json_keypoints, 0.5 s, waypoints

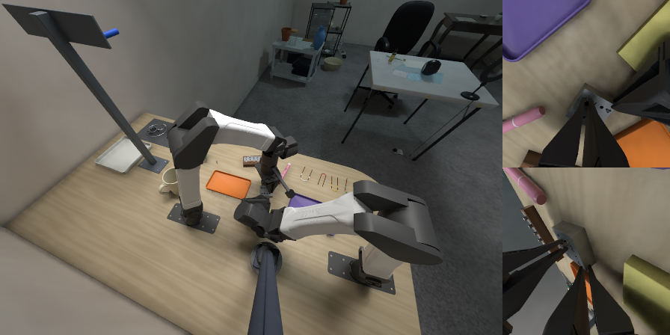R 209 70 23, 71 44 -55, -59 -8 -81, 7. L 240 41 35, -3 0 -100, -62 79 2, 6. Camera -90 22 636, 56 17 -81, 30 -96 0
{"right": {"points": [124.6, 17.1, 89.5, 217.1, 71.3, 33.9, 201.3, 69.2, 12.1]}, "left": {"points": [243.1, 41.4, 154.8, 231.8, 51.7, 35.0, 248.1, 30.9, 34.6]}}

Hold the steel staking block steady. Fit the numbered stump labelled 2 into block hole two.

{"right": {"points": [124.6, 17.1, 89.5, 217.0, 71.3, 33.8, 201.4, 69.2, 12.2]}, "left": {"points": [242.7, 41.9, 151.1, 228.8, 55.7, 31.3, 251.4, 27.0, 30.9]}}
